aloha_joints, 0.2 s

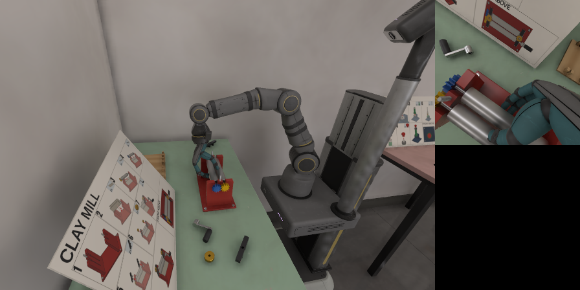R joints 20 21 20 83 4 81 9, 451 27 95, -65 25 -72, 74 -2 -67, 35, tips 13 15 104, 18 62 105, 3 62 105. Torso joints 385. Base. Camera 567 614 536, -19 -85 -48, -98 19 5
[0.342, 0.375, 0.349, 1.450, 0.065, 1.413, 0.149, 0.43, 0.013, 0.015, 0.104, 0.018, 0.062, 0.105, 0.003, 0.062, 0.105, 0.385, 0.000, 0.000, 0.000]

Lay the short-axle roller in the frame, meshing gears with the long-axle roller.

[0.338, 0.397, 0.346, 1.395, 0.058, 1.443, 0.152, 0.46, 0.013, 0.012, 0.105, 0.018, 0.062, 0.105, 0.003, 0.063, 0.105, 0.385, 0.000, 0.000, 0.000]
